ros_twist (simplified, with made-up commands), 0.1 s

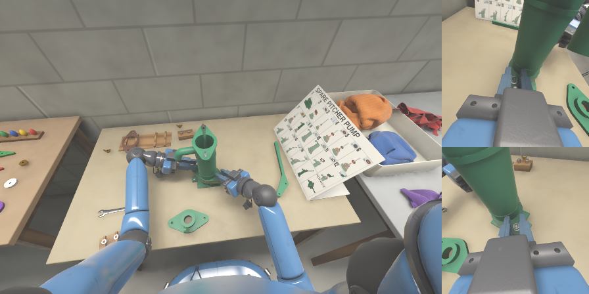R 479 -53 75, 69 54 -48, 61 -79 0, 19. L 541 59 76, -5 -94 -34, -100 5 0, 19. Base. Camera 106 -9 716, 63 -7 -78, -11 -99 0

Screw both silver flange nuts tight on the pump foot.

right_twist: {linear: {x: 0.003, y: 0.003, z: 0.004}, angular: {x: 0.01, y: -0.04, z: 1.36}}
right_gripper: {position: 0.019}
left_twist: {linear: {x: -0.011, y: -0.004, z: -0.001}, angular: {x: 0.01, y: 0.00, z: 1.44}}
left_gripper: {position: 0.019}
cmd_vel: {linear: {x: 0.000, y: 0.000}, angular: {z: 0.00}}
